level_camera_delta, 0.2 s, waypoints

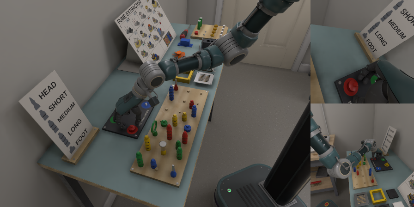R -139 640 561, 0 100 1, -97 0 -23, 35, tips 15 22 125, 24 72 126, 6 71 125, -10 40 66, -21 39 59. Base. Camera 1487, -5 69 72, 100 7 0

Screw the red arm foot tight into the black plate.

R494501480500500500501t500500500i500500500m500501500r500500500l500500500
